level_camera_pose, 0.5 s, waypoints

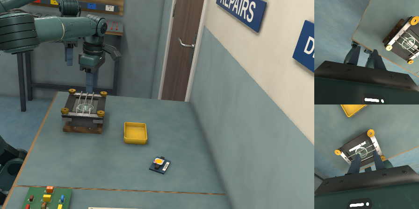R -164 457 979, -1 100 0, -18 0 -98, 36. L -295 453 1185, 0 100 -1, 41 -1 -91, 36. Base. Camera 623, 6 45 89, 99 -13 0
R459614495499600500482500402036 L426613546500600499541499409036 B500500500

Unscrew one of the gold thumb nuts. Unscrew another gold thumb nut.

R465618489499600499404499474036 L432617529500600499451499413036
